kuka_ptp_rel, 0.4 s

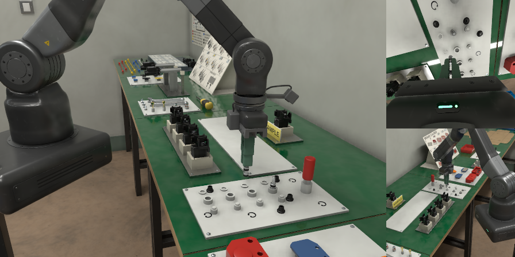R joints 63 49 88 -1 43 -11, 233 -481 79, 0 -1 -100, -78 -63 1, 5. Torso joints 502. Base. Camera -393 -738 406, 79 50 -35, 54 -84 0

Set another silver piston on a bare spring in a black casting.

PTP_REL {A1 -9.94, A2 -8.73, A3 9.19, A4 -3.37, A5 -0.27, A6 12.39}
GRIP(0.0)
